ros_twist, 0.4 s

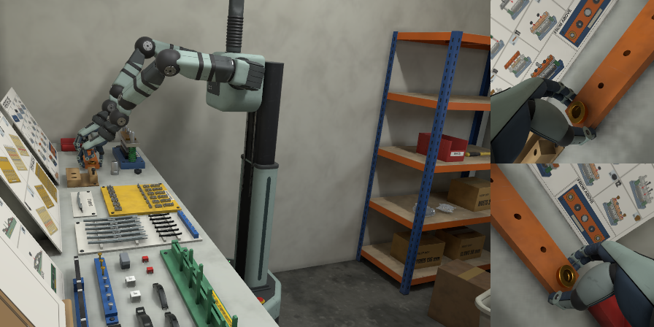R 612 -161 21, 1 0 -100, 99 11 1, 44, tips 13 8 105, 20 66 105, 6 64 105, -9 36 47. L 611 47 20, 0 -1 -100, -99 10 0, 44, tips 13 -9 105, 20 -67 105, 5 -66 105, -8 -36 47. Base. Camera 734 1626 470, -41 -87 -26, -91 41 8

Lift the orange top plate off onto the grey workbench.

right_twist: {linear: {x: 0.000, y: 0.004, z: -0.023}, angular: {x: 0.02, y: -0.01, z: 0.01}}
right_gripper: {position: 0.030}
right_thumb: {thumb_x: 0.000, thumb_y: 0.000, thumb_z: 0.000}
right_index: {index_x: 0.000, index_y: 0.000, index_z: 0.000}
right_middle: {middle_x: 0.000, middle_y: 0.000, middle_z: 0.000}
right_ring: {ring_x: 0.000, ring_y: 0.000, ring_z: 0.000}
left_twist: {linear: {x: 0.000, y: 0.003, z: -0.021}, angular: {x: 0.02, y: -0.01, z: 0.01}}
left_gripper: {position: 0.030}
left_thumb: {thumb_x: 0.000, thumb_y: 0.000, thumb_z: 0.000}
left_index: {index_x: 0.000, index_y: 0.000, index_z: 0.000}
left_middle: {middle_x: 0.000, middle_y: 0.000, middle_z: 0.000}
left_ring: {ring_x: 0.000, ring_y: 0.000, ring_z: 0.000}
cmd_vel: {linear: {x: 0.000, y: 0.000}, angular: {z: 0.000}}
